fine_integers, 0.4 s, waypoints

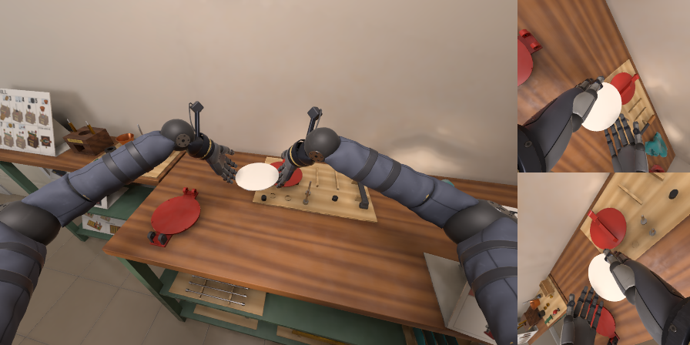R 611 -10 206, 36 89 -29, 38 -43 -82, 30, tips 55 104 74, 27 143 97, 5 155 101, -18 145 97, -40 123 85. L 617 32 205, 11 -95 -29, -49 -31 82, 29, tips 56 -104 74, 27 -143 97, 4 -153 102, -18 -145 98, -40 -123 85. Base. Head 0 40. Camera 135 -1 562, 76 0 -65, 0 -100 0
61112,-951,20577,-19109,-1490,-6364,3009,5519,10382,7448,2676,14328,9706,460,15455,10080,-1751,14456,9703,-4028,12321,8475,61651,3182,20476,18464,-4049,4526,2933,5597,-10378,7430,2685,-14300,9695,409,-15323,10174,-1771,-14480,9754,-3985,-12301,8504,0,0,0,4,7011

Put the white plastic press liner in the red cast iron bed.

61141,-777,20563,-19032,-1504,-6356,2904,5526,10378,7450,2676,14339,9693,457,15283,10319,-1741,14473,9709,-4027,12289,8421,61654,3073,20508,18366,-4049,4517,2742,5542,-10373,7496,2689,-14302,9691,416,-14909,10609,-1775,-14317,9910,-4010,-12295,8467,1,0,339,-16,7022
